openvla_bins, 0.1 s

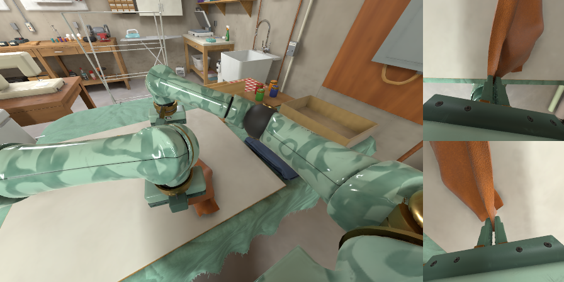R -147 -13 543, -5 70 71, -96 16 -23, 7. L -75 155 364, -5 67 74, 96 -16 21, 6. Base. Head -28 42. Camera 1299, 0 -74 -67

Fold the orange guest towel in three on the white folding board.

130 122 124 126 131 132 11 124 123 122 127 131 134 16 128 128 128 128 128
